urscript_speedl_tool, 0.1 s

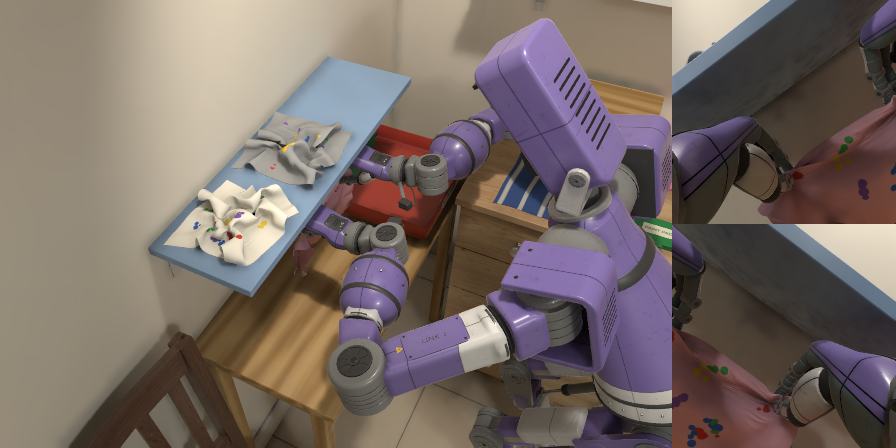R -29 975 1043, -60 74 29, -67 -67 33, 0, tips 16 43 123, 21 55 125, 4 53 124, -12 50 122. L -109 978 887, -58 75 33, 65 67 -36, 0, tips 17 -45 122, 21 -59 126, 4 -57 124, -13 -53 122. Base. Camera 1168, -3 73 68, 100 4 0

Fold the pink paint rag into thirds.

speedl(in_tool([0.023, 0.025, 0.104, 0.00, 0.00, 0.00]), a=5) # right
rq_move(255) # right
set_thumb([0.000, 0.000, 0.000]) # right
set_index([0.000, 0.000, 0.000]) # right
set_middle([0.000, 0.000, 0.000]) # right
set_ring([0.000, 0.000, 0.000]) # right
speedl(in_tool([-0.034, -0.027, 0.091, 0.00, 0.00, 0.00]), a=5) # left
rq_move(255) # left
set_thumb([0.000, 0.000, 0.000]) # left
set_index([0.000, 0.000, 0.000]) # left
set_middle([0.000, 0.000, 0.000]) # left
set_ring([0.000, 0.000, 0.000]) # left
set_base([0.000, 0.000, 0.00])
